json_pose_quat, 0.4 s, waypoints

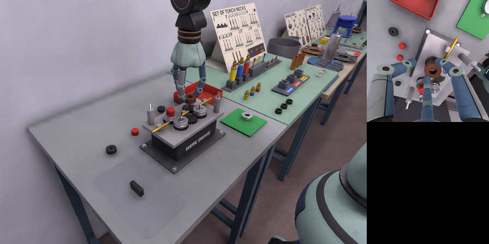R 462 37 145, 0 0 -100, -99 13 0, 44, tips 0 -35 146, 25 12 154, -25 12 154. Base. Camera 68 484 467, 54 -60 -59, -73 -68 3
{"arm": {"position": [0.462, 0.037, 0.145], "rotation": [0.001, -0.659, 0.752, -0.002], "gripper": 0.044, "thumb": [0.000, -0.035, 0.146], "index": [0.025, 0.012, 0.154], "middle": [-0.025, 0.012, 0.154]}, "base": [0.000, 0.000, 0.000]}

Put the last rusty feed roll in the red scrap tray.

{"arm": {"position": [0.485, -0.017, 0.151], "rotation": [-0.001, -0.446, 0.895, 0.001], "gripper": 0.030, "index": [0.012, 0.009, 0.150], "middle": [-0.011, 0.010, 0.150]}}
